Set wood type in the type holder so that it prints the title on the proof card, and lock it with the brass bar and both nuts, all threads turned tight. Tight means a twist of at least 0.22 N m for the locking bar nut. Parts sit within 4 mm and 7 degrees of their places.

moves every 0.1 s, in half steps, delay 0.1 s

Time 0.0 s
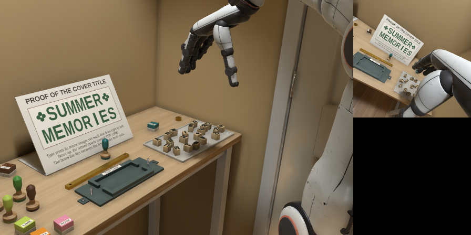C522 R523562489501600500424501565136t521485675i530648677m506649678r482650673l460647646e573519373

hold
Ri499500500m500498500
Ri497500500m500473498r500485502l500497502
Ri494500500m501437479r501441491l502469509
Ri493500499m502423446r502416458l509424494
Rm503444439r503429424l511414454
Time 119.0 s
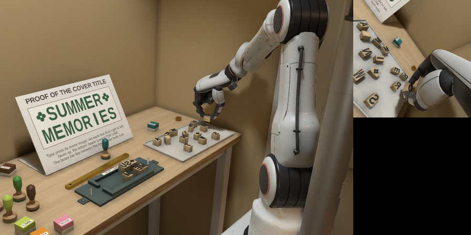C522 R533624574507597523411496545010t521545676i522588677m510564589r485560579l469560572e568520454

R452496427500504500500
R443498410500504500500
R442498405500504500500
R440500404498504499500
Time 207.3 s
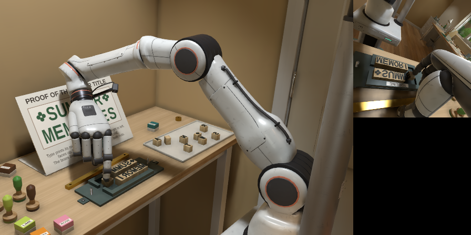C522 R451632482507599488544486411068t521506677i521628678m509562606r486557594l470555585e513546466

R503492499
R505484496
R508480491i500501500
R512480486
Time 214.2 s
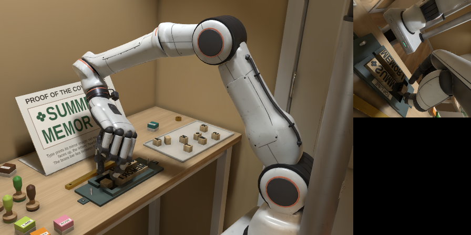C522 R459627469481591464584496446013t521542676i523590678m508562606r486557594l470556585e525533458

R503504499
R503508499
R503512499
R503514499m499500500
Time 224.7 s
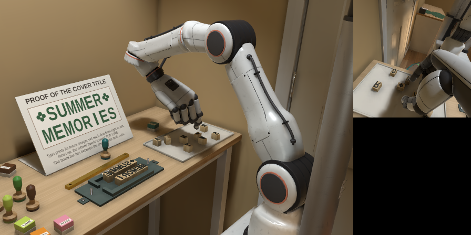C522 R519622556525594524574497433029t521532676i522601678m509562605r486557594l470555584e535539479

R563504584495502501500
R552516566497502501500
R534520545500502500500
R517520523502500501500
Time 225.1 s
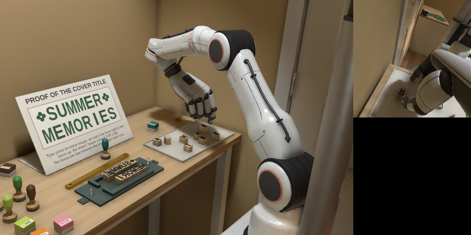C522 R531626571524595519572495431029t521532676i522601678m509562605r486557594l470555584e537546489

R504512505
R500504500
hold
R499498497
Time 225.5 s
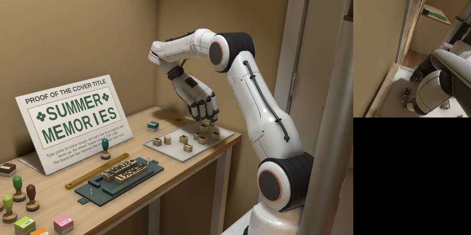C522 R531628572524595520573496431029t521532676i522601678m509562605r486557594l470555584e537547490

Ri499498499
R499502497500500500500t500504500i499494499
R497510498500502500500i500494500
R496518500t500504500i500496500
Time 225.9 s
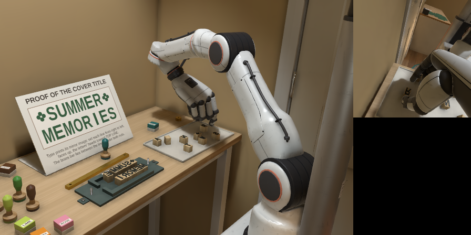C522 R531628572524595520572496431025t521534676i521598678m509562605r486557594l470555584e537547490

R497522498t500504500i500497500
R499522497
R501516498t501500500
R501508498t501504499i501494499m500500498r499500498l500500499
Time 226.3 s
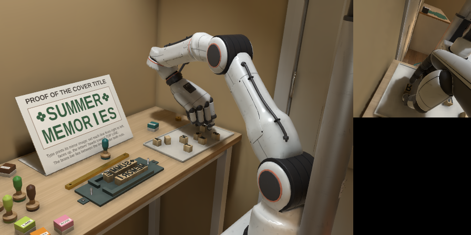C522 R530633572525595520572496431019t521538676i521594678m509562605r486557594l470555584e536549491

Rt500499500i500499500m499500500r499500500l500500501
Rt500503499i500497499m500500499r500500499l500500499
Rt499500501i499502501m500500501r500500501l500500501
Rt500503501i500497501m500500501
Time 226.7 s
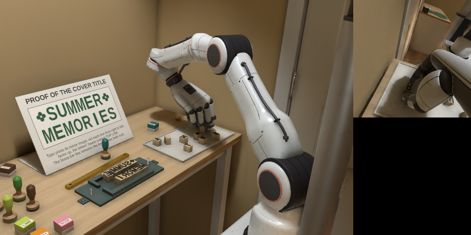C522 R530634571524595520572496431016t522540676i522592677m509562604r486557593l470555584e536548491

hold
Rt500505500i501494500
Rt499505500i500493500
Rt499505500i500493500
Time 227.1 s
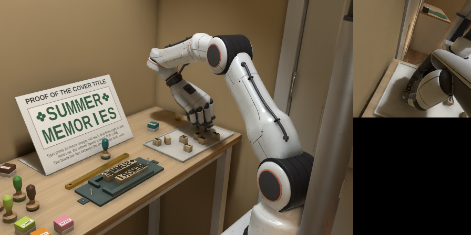C522 R530634571524595520572496431011t522543677i522588679m509562605r486557594l469555585e536548491

Rt500502499i500496499r500500499
Rt501506498i501493497m500500497r500501497l501500498
Rt502510497i502490496m500499495r500500496l501501496
Rt501511497m500500495r500500496
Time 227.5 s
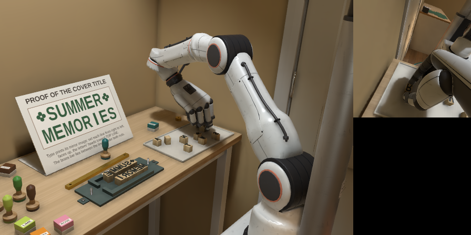C522 R530634571524595520572496431010t521543677i522586678m509562604r486557592l470555584e536548491

Rt501512497m500500495r500500496l501501496
Ri501491497m500500496r500500496l501501496
Ri501490497m500500496r500501496
Rm500500496r500501496l500501497
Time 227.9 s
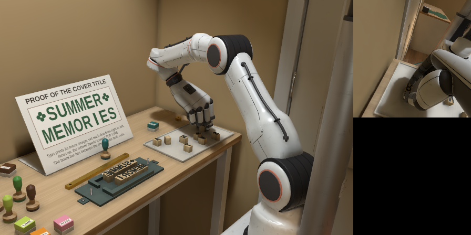C522 R530634571524595520572496431009t522544677i522586678m509562597r486557587l470557578e536548491

Rm500500496r500501496l500501497
Rm500500496r500501496l500501497
Rm500500496r500501496l500501497
R499498497m500500496l500501497
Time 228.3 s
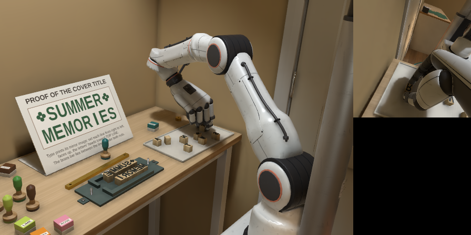C522 R530634571524595520572496431009t522544677i522586678m509563593r486558582l469559574e536548491

Rm500501497r499502498
hold
hold
R501486498
R501474498
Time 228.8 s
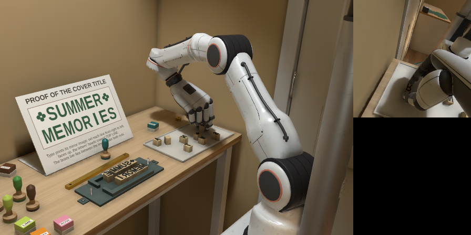C522 R530634571524595520572496431010t522544677i522586678m509564590r486560580l469559572e536548491

R500460496
R498456492
R487466479
R473484462
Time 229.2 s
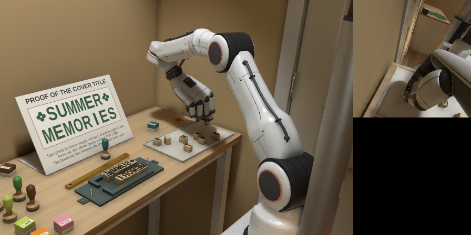C522 R530626571524595520572496431010t522544677i522586678m509564590r486560580l469559572e537546489

R457496439499498497500
R443498422
R436498410500498500500
R436498410499498502500
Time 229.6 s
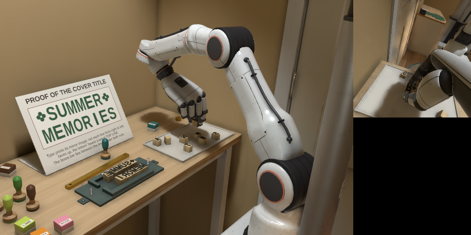C522 R519624556525595521573496432010t521544677i522586678m509564590r486560580l469559572e534540479

R433498407497498501500
R436498410497498501500
R434500410497498501500
R435498408497498501500
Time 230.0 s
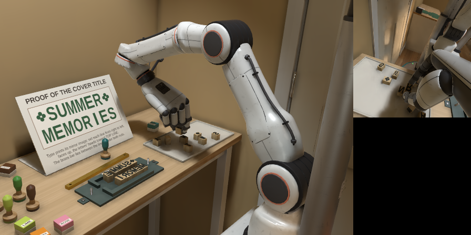C522 R506624539524595521575496433010t521544677i522586678m509564590r486560580l469559572e531537472

R437500409497498501500
R436500411497498501500
R434498410497498501500
R436498410499498502500
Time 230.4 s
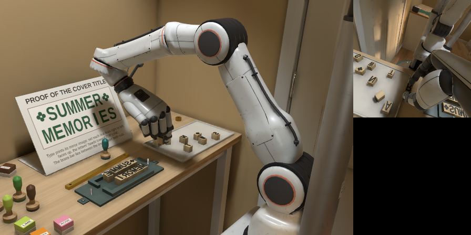C522 R489624516524595522576495435010t521544677i522586678m509564590r486560580l469559572e525536462

R433500407499498502500
R436500410497496501500
R435500412
R434498410498498503500
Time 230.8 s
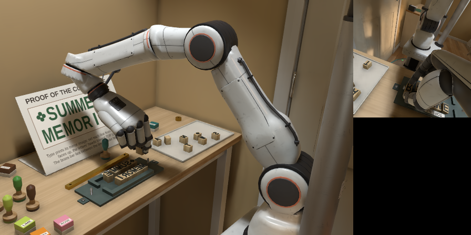C522 R476624499524594522577495437010t521544677i522586678m509564590r486560580l469559572e520537457

R437498413498496503500
R438498414
R446502425
R458504441499498502500
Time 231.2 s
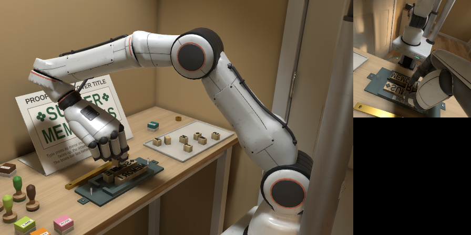C522 R459624477523595523579495439010t521544677i522586678m509564590r486560580l469559572e510542449

R476506466
R490506485
hold
hold
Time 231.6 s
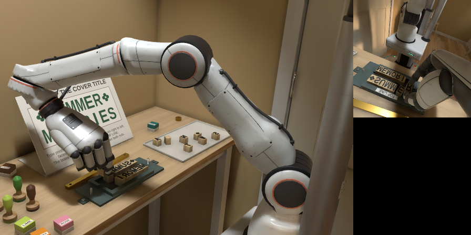C522 R454626470523595523579495439010t521544677i522586678m509564590r486560580l469559572e508544448

R502498501
hold
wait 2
R503498502
hold
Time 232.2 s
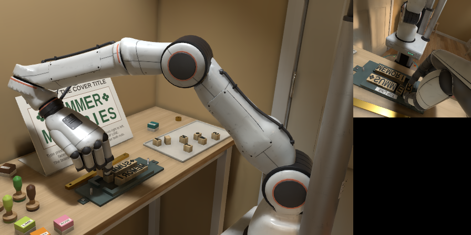C522 R454626470522595522579496439010t521544677i522586678m509564590r486560580l469559572e508544448

hold
R502498501
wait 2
R502500501499502502500
R499504502499504502500
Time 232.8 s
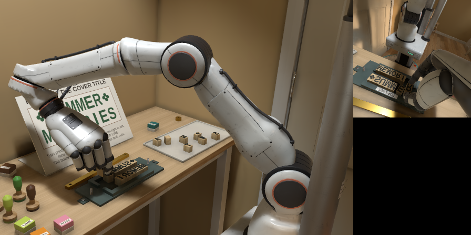C522 R454626471522595522579496439010t521544677i522586678m509564590r486560580l469559572e508544448

R499510502499504502500
R500514500
R502514501
R502512501
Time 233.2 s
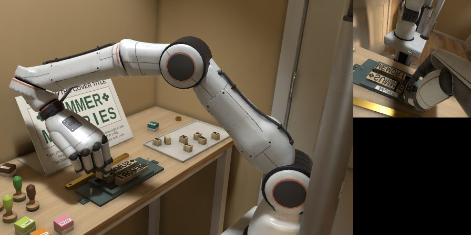C522 R453629471522595521578496437010t521544677i522586678m509564590r486560580l469559572e507545449

R502508501
R503504502
R508502507
R509502512
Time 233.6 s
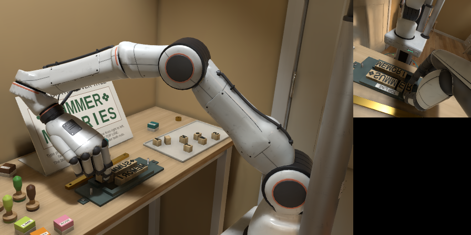C522 R453631471522595521578496438010t521544676i522586678m509564590r486560580l469559572e507545449

R510502515
R508502514
hold
R502502504t502507498i501492498r500501499
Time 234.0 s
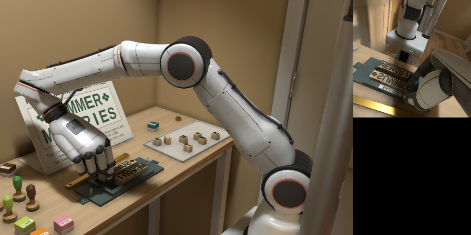C522 R455631473522595521578496437009t521545676i522587678m509564590r486560580l469559572e508545450

Rt501502499i501497499
Rt500499500i500500499r500499500
Rt500498501i500501500r500499500
Rt500497501
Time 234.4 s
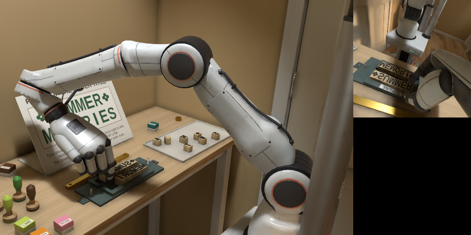C522 R455631473522595521578496437010t521545676i522589678m509564590r486560580l469559572e508545450

Rt500496501i500501500
Rt500493500i499502499
Rt500492500
Rt500492501
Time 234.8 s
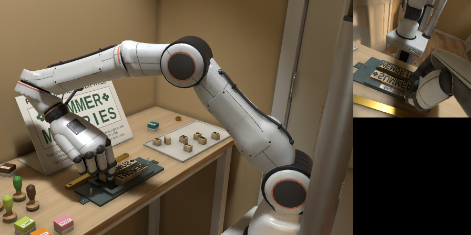C522 R455631474522595521578496437013t521543676i521592678m509564590r486559580l469559572e508545450

Rt500495501i500501500m500500502r500500502l500499501
Rt500501500m500500503r500497504l501498505
Rm500498510r500498508l501496506
Rm500499506r500499506l501498507
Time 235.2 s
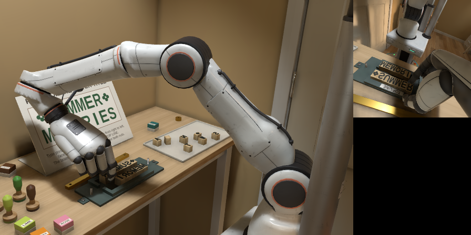C522 R455632474522595521578496438019t521538676i521593678m509563592r486558583l469557575e508545450

Rm500497507r500500504
Rm500498505r500500503l501500503
R503496499r500500503l501500502
R503486499m499500503r500500503l500500503
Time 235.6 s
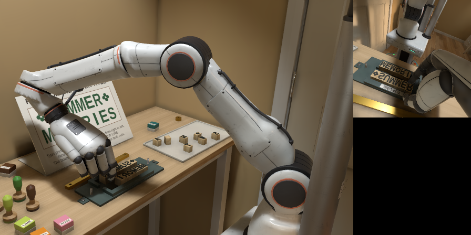C522 R455632474522595521578496438016t521539676i521594678m510560600r486557588l470556581e508545450

R502472501t500499500i500502500m499501502r500500503
R502458501r500500503l500500503
R503454502i500501500m500501502
R508468507501488498500m500501502
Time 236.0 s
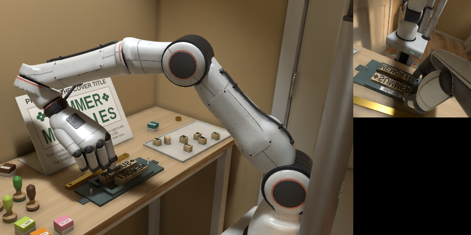C522 R455625474521595521578496438018t521538676i522595678m509560603r486557593l469556584e509543449

R514486515503474499500m500501502
R523498525503454499500m500502502
R531500534504436498500m500501501
R535498540505424499500
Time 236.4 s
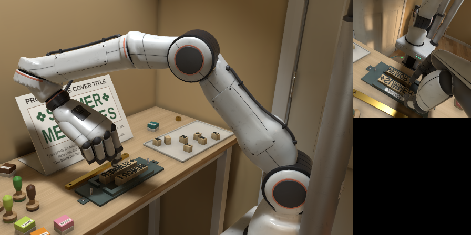C522 R458622479515595527592497461019t521538676i522596678m509561605r486557593l469556585e515537445

R535496543505422499500
R539496545505418499500
R539498548507418499500
R539496548506418501500
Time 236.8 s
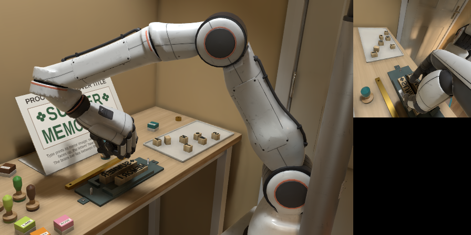C522 R463622487499594533599497513019t521538676i522596678m509562605r486557593l469556585e527528440

R538496550506418501500
R537496549505422503500
R537498549505422503500
R536496546503428502500
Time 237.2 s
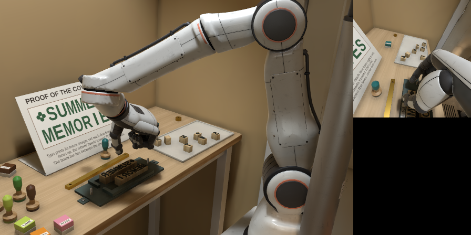C522 R470622499475593527567497574019t521538676i522596678m509562605r486557593l469556585e562518434

R532496541502436504500
R529496542504438505500
R527498538504442505500
R525498537502444504500
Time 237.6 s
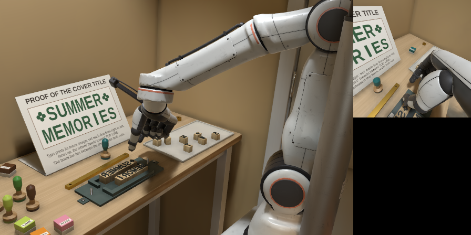C522 R476622507463592512523497597019t521538676i522596678m509562605r486557593l469556585e581519426

R522498531502454504500
R517496526502466504500
R511494520503474502500
R511494518503482502500
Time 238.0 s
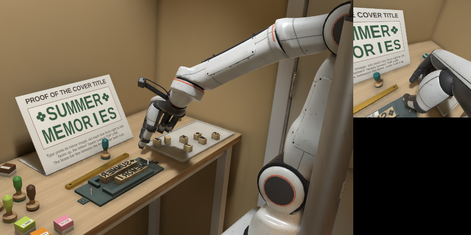C522 R479622512460592499490497599019t521538676i522596678m509562605r486557593l469556585e583519421

R510496515501486503500
R510498510499486502500
R507498511502486501500
R506498510502488501500
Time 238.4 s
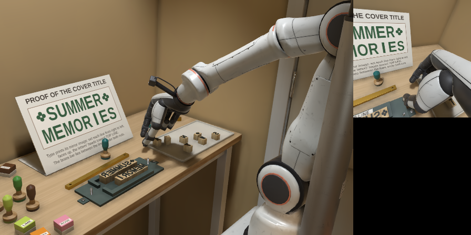C522 R481622514459591494479497598019t521538676i522596678m509562605r486557593l469556585e581519420

R507500511500488500500
R507500511500488500500
R505498512501486503500
R505498512501484503500
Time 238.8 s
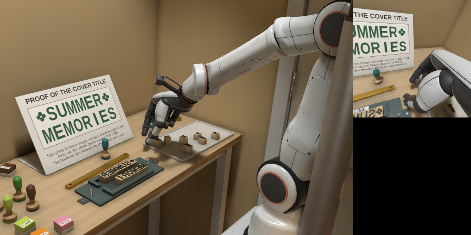C522 R482622517460591490469497595019t521538676i522596678m509562605r486557593l469556585e578519421

R508500514500480500500
R509500517500476500500
R509498521501470503500
R513498526501462503500
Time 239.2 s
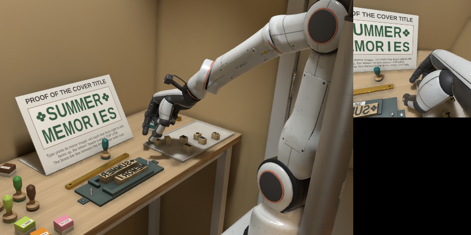C522 R483622519461591484456496590019t521538676i522596678m509562605r486557593l469556585e575518424

R514498531499456502500
R516500537499446502500
R519500543498436503500
R522502547496430502500
